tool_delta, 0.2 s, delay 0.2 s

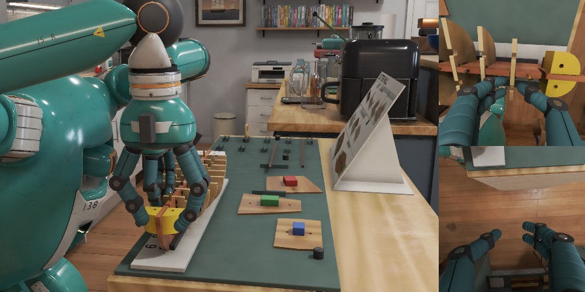R -71 218 557, 2 100 0, 99 -2 -16, 34, tips 0 -26 145, 12 25 146, -12 25 147. L -110 288 825, 1 100 7, -16 7 -98, 17, tips 0 18 145, 12 -16 147, -12 -17 147. Base. Camera 384, 0 23 97, 100 0 0

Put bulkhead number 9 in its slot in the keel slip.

R500500500500500500499t500500500i500501500m500500500 L503465453500500499506t500503500i500497500m500497500
